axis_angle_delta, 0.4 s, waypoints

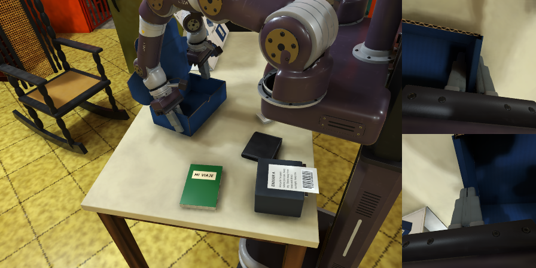R 461 -112 89, 0 -18 -98, 3 98 -18, 0. L 422 122 30, -43 5 -90, 3 100 4, 15. Base. Camera -72 679 634, 45 -60 -66, -85 -52 -11

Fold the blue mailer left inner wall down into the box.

right position: -0.1 -0.1 -0.6; rotation: 0.49 0.84 -0.24 0.3; gripper: 0.5
left position: -0.2 -0.2 -1.6; rotation: 0.54 0.72 -0.44 1.5; gripper: 1.1
base: 0.0 0.0 0.0
